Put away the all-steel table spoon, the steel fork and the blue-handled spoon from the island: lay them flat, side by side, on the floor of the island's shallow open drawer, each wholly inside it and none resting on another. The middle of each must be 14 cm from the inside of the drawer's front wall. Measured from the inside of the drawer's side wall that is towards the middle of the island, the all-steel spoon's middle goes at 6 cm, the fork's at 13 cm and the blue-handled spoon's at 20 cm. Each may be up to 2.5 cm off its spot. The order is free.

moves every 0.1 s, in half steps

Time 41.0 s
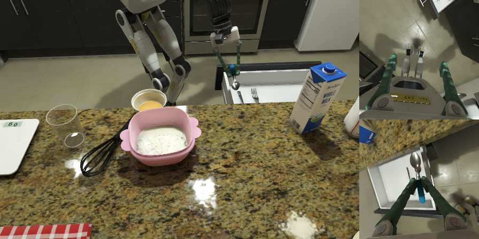C547 R548652453529590468405532503013e460552465 L518567555500600500432500427124e562491614

R606536517495490491500
R605538516496490493500
R604538514496492493500
R604540514495492491500e574542547
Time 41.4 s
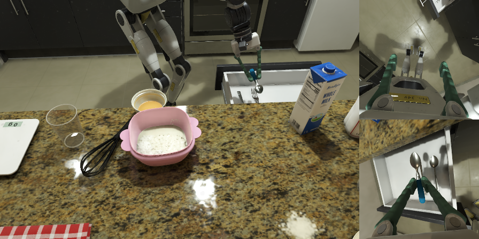C547 R568659457535588469407536497013e476561473 L518567555500600500432500427124e562491614

R601548514495492491500e575548555
R593560513495494494500
R576576509496494495500
R558590506496496495500
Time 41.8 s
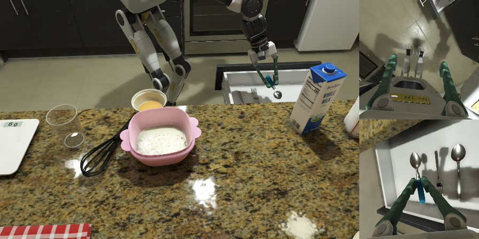C547 R590673460540586469409540491013e492573487 L518567555500600500432500427124e562491614

R535592502
R517586499497500497500
R503568495
R498548494
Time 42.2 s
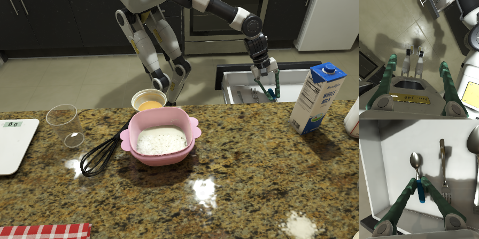C547 R596691461542585468409541490013e498589497 L518567555500600500432500427124e562491614

R498524494
hold
hold
hold
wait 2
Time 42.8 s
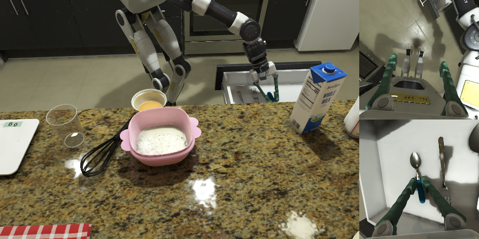C547 R595694461542585468409541490013e498592499 L518567555500600500432499427124e562491614

R499498498
hold
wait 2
R500500500500500500515
hold
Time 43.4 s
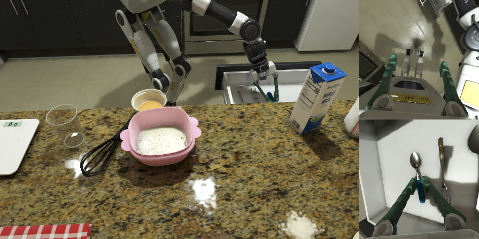C547 R595694460542585468409541490013e498591499 L518567555500600500432499427124e562491614

hold
hold
hold
hold
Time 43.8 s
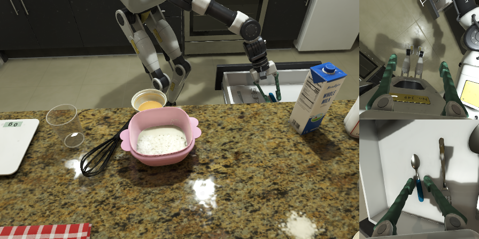C547 R596693461542585468410542490028e498591499 L518567555500600500432499427124e562491614

R496496501
R494476502
R491450502
R487428503e478432456
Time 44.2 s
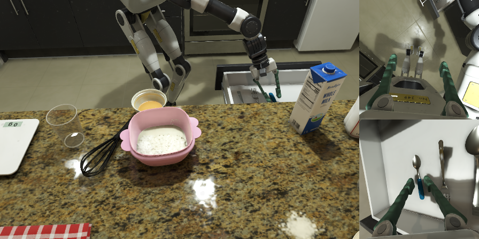C547 R595688461542585468410541490028e496586494 L518567555500600500432499427124e562491614

R477418504e471424451
R464414504e463424447
R453416503e451426445
R444420502e445430447
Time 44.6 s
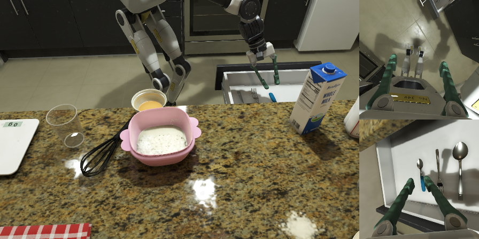C547 R587670462543584467410542490028e488570483 L518567555499600500432499427124e562491614

R436424502e440432451
R429430503
R429436503
R432444503
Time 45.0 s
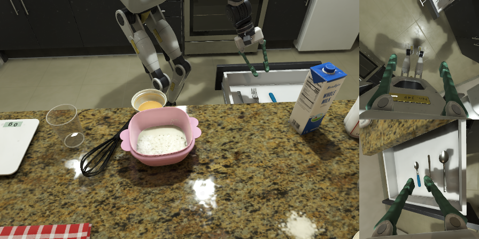C547 R573655463543584468410542490028e475557473 L518567555499600500432499427124e562491614

R442454499
R455464499
R472478500
R487490500
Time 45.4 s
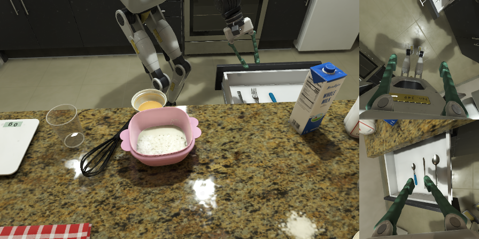C547 R563647463543584468410542490028e465551468 L518567555500600500432499427124e562491614

hold
hold
hold
hold
hold
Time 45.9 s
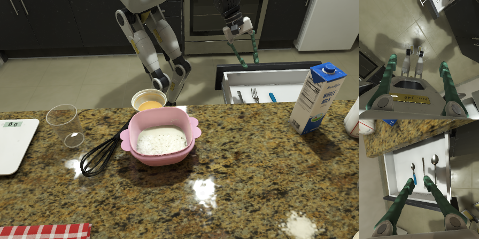C547 R563647463542585468409541490028e465551468 L518567555500600500432499427124e562491614

R501502502
hold
hold
hold
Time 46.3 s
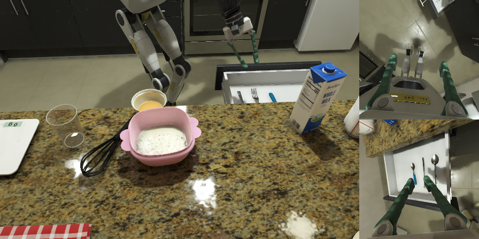C547 R563647463542585468409541490028e465551468 L518567555500600500432500427124e562491614

hold
hold
hold
hold
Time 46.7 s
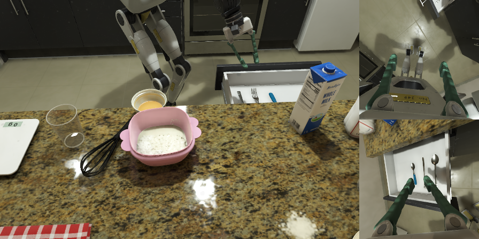C547 R563647463542585468409541490028e465551468 L518567555500600500432499427124e562491614

hold
hold
hold
hold
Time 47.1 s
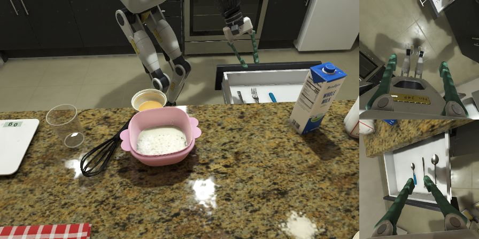C547 R563647463542585468409541490028e465551468 L518567555500600500432499427124e562491614

done
